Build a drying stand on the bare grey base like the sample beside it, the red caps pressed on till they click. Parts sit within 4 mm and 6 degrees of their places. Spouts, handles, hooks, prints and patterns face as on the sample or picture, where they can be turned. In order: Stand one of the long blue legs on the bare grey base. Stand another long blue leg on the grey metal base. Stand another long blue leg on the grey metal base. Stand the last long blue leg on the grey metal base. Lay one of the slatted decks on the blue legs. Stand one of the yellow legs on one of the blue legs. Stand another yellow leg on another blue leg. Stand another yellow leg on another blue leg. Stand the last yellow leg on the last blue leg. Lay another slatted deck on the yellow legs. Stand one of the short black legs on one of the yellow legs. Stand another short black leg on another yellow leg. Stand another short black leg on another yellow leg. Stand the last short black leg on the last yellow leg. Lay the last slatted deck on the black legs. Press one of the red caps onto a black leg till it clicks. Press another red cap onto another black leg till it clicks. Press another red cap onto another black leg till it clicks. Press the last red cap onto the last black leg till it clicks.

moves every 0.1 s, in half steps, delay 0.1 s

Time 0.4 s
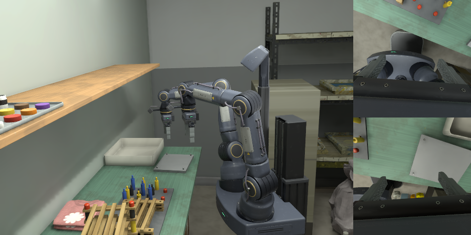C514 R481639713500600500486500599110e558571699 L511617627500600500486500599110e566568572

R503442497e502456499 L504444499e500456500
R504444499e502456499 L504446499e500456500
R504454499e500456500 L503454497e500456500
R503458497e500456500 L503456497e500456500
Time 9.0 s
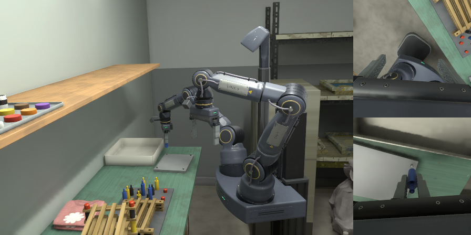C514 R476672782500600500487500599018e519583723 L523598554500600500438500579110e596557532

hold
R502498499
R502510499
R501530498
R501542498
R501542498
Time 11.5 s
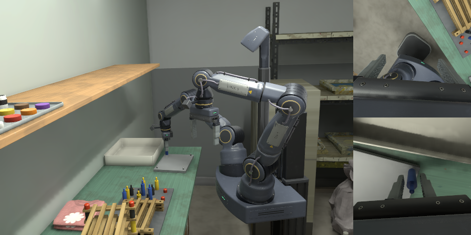C514 R476684782500600500487500599033e516588726 L523598554500600500438500579110e596557532

R503428495
R502410487
R499414461
R496434430
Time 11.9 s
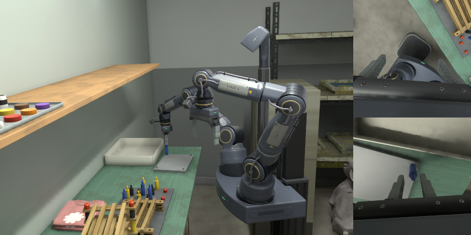C514 R476671780500600500487500599033e519582723 L523598554500600500438500579110e596557532

R492462404
R490488392
R491502386
R491504386
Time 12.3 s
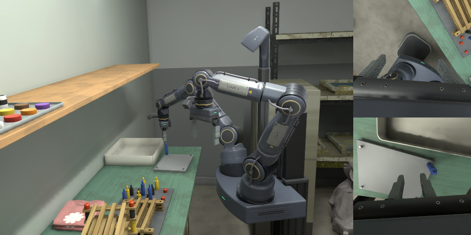C514 R474663763500600500487500599033e524570713 L523598554500600500438500579110e596557532

R491502388
R491502386
R491504388
R490504390500498500500
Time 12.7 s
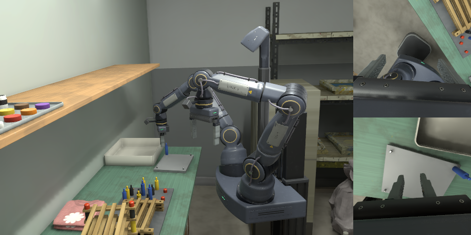C514 R472664739500600500487500599033e528562704 L523598554500600500438500579110e596557532

R489504386
R489502386
R491502386
R492504390
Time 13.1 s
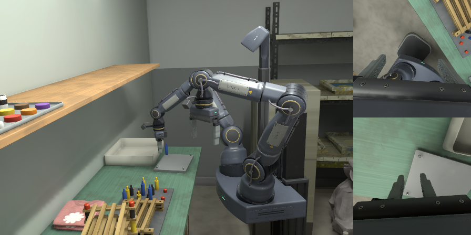C514 R469665716500600501486499599033e529559697 L523598554500600500438500579110e596557532

R491504388e490494459
R489504386
R489502386
R489502388
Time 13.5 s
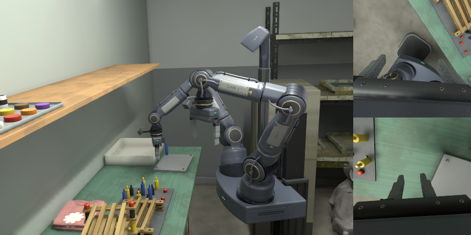C514 R467666692500600501486499599033e527557689 L523598554500600500438500579110e596558532

R491504388
R490504390
R490504390498498501500
R489504388
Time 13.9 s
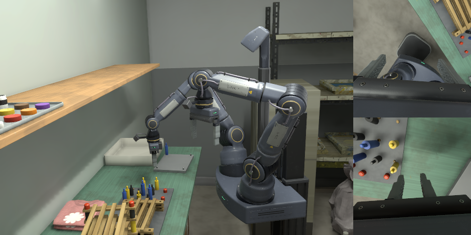C514 R464667669500600501486499599033e524558680 L523598553500600500438500579110e596558532

R489504388
R490504390
R491504394
R493506406
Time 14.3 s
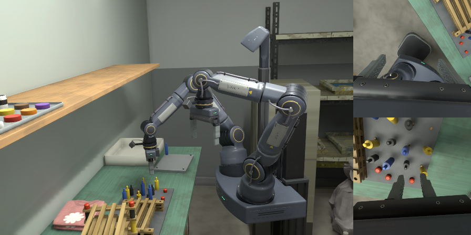C514 R462668646500600500485500599033e519560668 L523598553500600500438500579110e596558532

R497516440
R498524467
R500518492
R500506500
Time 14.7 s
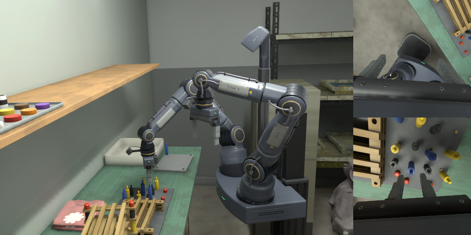C514 R460671631500600500485500599033e515564659 L523598553500600501438500579110e596558532

hold
hold
R503516503
R503536503
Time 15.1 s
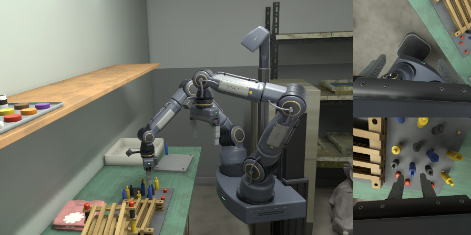C514 R460672631500600500485500599033e515564659 L523598553500600501438500579110e596558532

R501552502
R501558502
R502552501
R502538501
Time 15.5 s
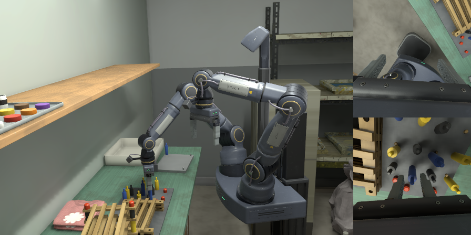C514 R460682631500600500485500599033e510568657 L523598553500600501438500579110e596558532

R502520501
hold
hold
R501498502500500500467
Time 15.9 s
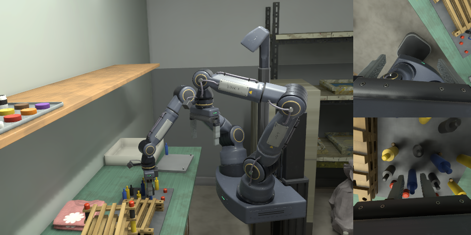C514 R460687631500600500485500599033e508571656 L523598553500600501438500579110e596558532

hold
hold
R502498501
hold
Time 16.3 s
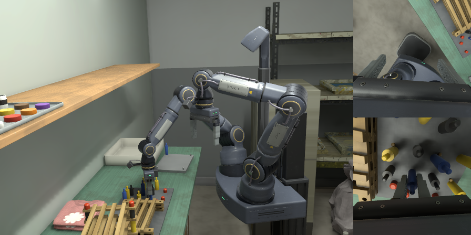C514 R460687631500600500485500599019e508571656 L523598553500600501438500579110e596558532

hold
R502496501
R502480501
R502458501
R502428506
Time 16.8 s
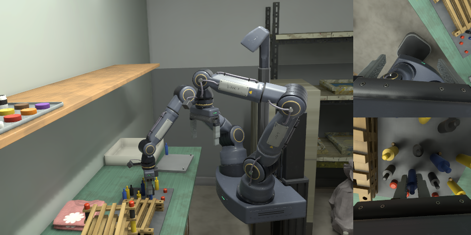C514 R460686631500600500485500599018e509570656 L523598553500600501438500579110e596558532

R507412517
R518418545
R530440572500498500500
R538468593
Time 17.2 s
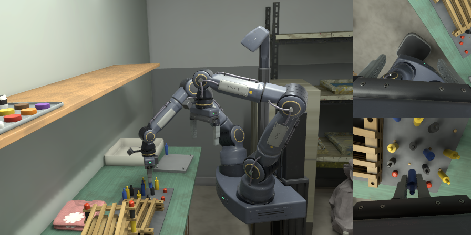C514 R462670635500600500485500599018e517562663 L523598553500600501438500579110e596558532

R541488602
R543498606502498499500
R542500604
R542500604500498500500
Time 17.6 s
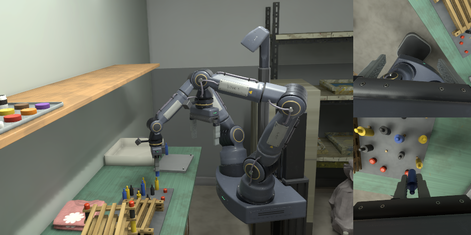C514 R470666656500600500484500599018e526556676 L523598553500600501438500579110e596558532

R542500606
R543500608500498500500
R542498604
R544498604502498499500
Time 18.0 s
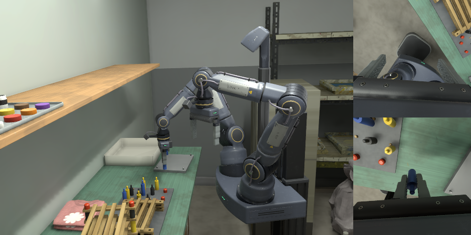C514 R478666678500600500483500598018e535554688 L523598554500600501438500579110e596558532

R544500604
R542500604500498500500
R542500604
R542498606500498500500
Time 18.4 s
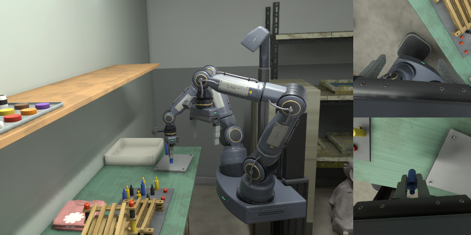C514 R487666699500600500481500598018e543553696 L523598554500600501438500579110e596558532

R542498604502498499500
R542500604502498499500
R541500602
R544500604500498500500
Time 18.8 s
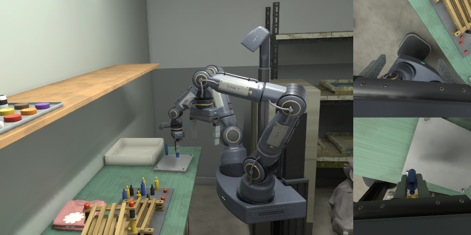C514 R495666722500600500480500598018e547553700 L523598554500600501438500579110e596558532

R544498606
R542500604502498499500
R542500606502498499500
R542500604502496499500
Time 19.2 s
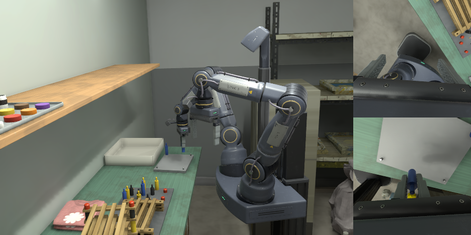C514 R504666744500600500479500598018e546555703 L523598554500600501438500579110e596558532

R542498604
R540502597
R533510582500498500500
R522522554e471528530
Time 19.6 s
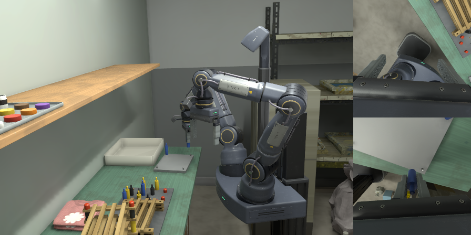C514 R512667765500600500477500597018e540560710 L523598554500600501438500579110e596558532

R512528528e477522520
R504518507e488510508
hold
hold
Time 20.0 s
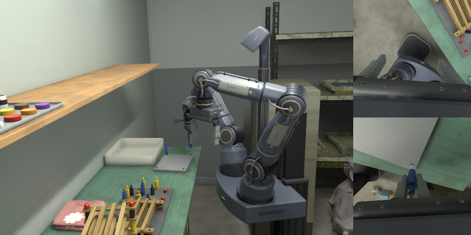C514 R515671773500600500477500597018e536564715 L523598554500600500438500579110e596558532

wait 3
R501498498
R501498496
hold
hold
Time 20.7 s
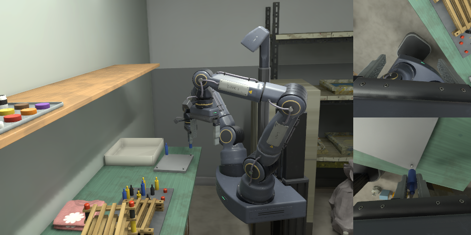C514 R515671773500600500477500597018e536564715 L523598554500600500438500579110e596557532

hold
R502520499
R499540498
R499548498
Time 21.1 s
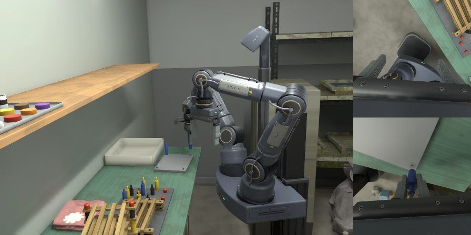C514 R515674772500600500477500597018e535565715 L523598554500600500438500579110e596557532

R499538498
R501532498
R504524499
R502520499
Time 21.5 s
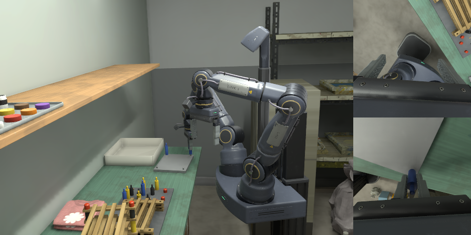C514 R515682772500600500477500597018e532569718 L523598554500600500438500579110e596557532

R502524499
R501522498
hold
hold
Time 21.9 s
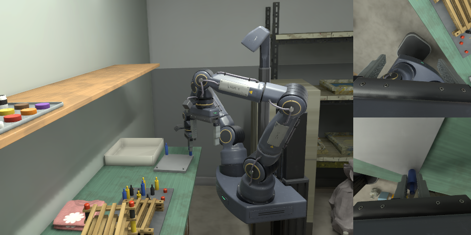C514 R515684772500600500477500597018e531570720 L523598553500600501438500579110e596557532

hold
R502518499
R502522499
hold
hold
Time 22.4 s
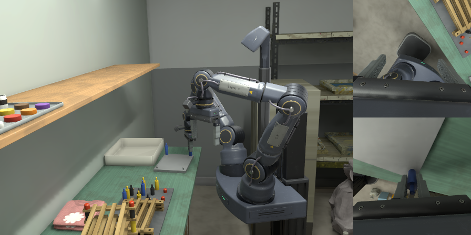C514 R515685772500600500477500597018e531571720 L523598553500600501438499579110e596557532

R501508498
R501502498500500500515
R501500498
hold
hold
